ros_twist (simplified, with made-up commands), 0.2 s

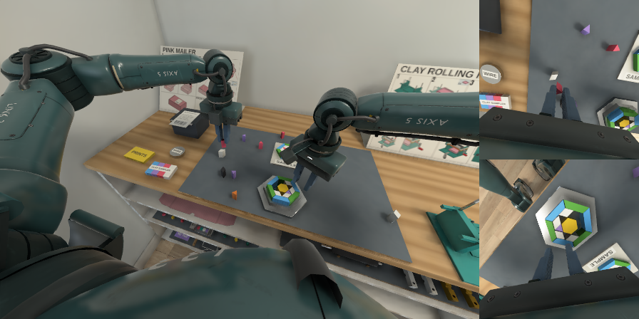R 409 -47 73, 0 0 -100, 51 86 0, 25. L 484 212 101, 0 0 -100, -4 -100 0, 12. Base. Camera 106 27 418, 67 23 -70, 33 -95 0

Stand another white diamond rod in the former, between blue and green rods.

right_twist: {linear: {x: 0.005, y: -0.217, z: 0.002}, angular: {x: 0.01, y: -0.01, z: -0.06}}
right_gripper: {position: 0.025}
left_twist: {linear: {x: -0.101, y: -0.201, z: -0.004}, angular: {x: 0.01, y: -0.01, z: 0.50}}
left_gripper: {position: 0.011}
cmd_vel: {linear: {x: 0.000, y: 0.000}, angular: {z: 0.00}}
